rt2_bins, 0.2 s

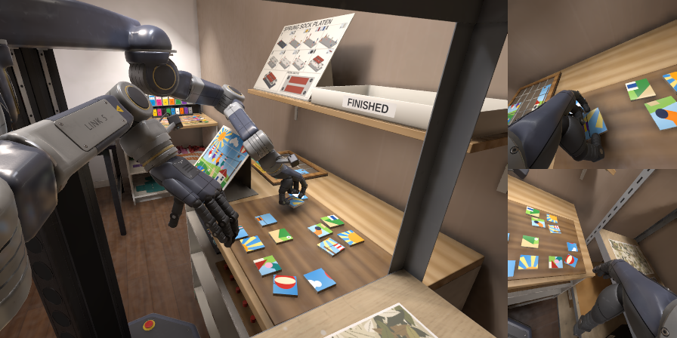R 343 -81 174, 0 0 -100, 100 0 0, 96, tips 15 -12 123, 21 106 124, 4 106 125, -13 107 122, -28 104 102. L 473 303 34, 14 -10 -98, -55 -83 1, 28, tips 16 -18 107, 16 -78 108, 6 -44 66, -10 -40 59, -21 -40 53. Base. Camera 535 -444 458, -23 89 -39, 97 26 1

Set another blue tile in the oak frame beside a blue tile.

0 128 128 128 128 128 128 0 128 128 128 128 128 128 128 128 128 128 128 128 128 128 128 129 168 129 129 129 174 221 128 128 128 128 128 128 128 128 128 128 128 128 128 128 128 128 128 128
